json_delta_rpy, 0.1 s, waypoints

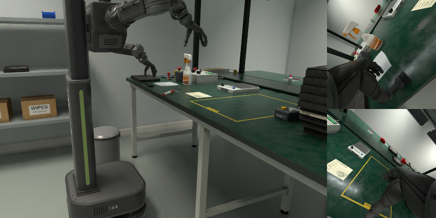R 426 -290 1056, 1 1 -100, 99 -14 1, 81, tips 13 -10 103, 18 89 104, 3 90 105, -11 90 102, -24 88 86. L 404 268 827, 0 19 -98, -100 0 0, 49, tips 12 -8 105, 18 -70 106, 3 -71 105, -10 -71 102, -23 -73 92. Camera -255 -1441 1088, 39 88 -27, 91 -41 1

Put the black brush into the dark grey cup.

{"right": {"position": {"x": -55.0, "y": -71.7, "z": -9.2}, "rotation": {"roll": -0.6, "pitch": 0.6, "yaw": -2.3}}, "left": {"position": {"x": -0.7, "y": -13.5, "z": -19.2}, "rotation": {"roll": 0.3, "pitch": -0.2, "yaw": -0.1}, "grip": 0.62, "thumb": {"thumb_x": 0.0, "thumb_y": 0.6, "thumb_z": 0.0}, "index": {"index_x": 0.0, "index_y": -0.2, "index_z": 0.0}, "middle": {"middle_x": 0.0, "middle_y": -0.2, "middle_z": -0.1}, "ring": {"ring_x": 0.0, "ring_y": 0.2, "ring_z": 0.0}, "little": {"little_x": 0.3, "little_y": -0.3, "little_z": -0.3}}}
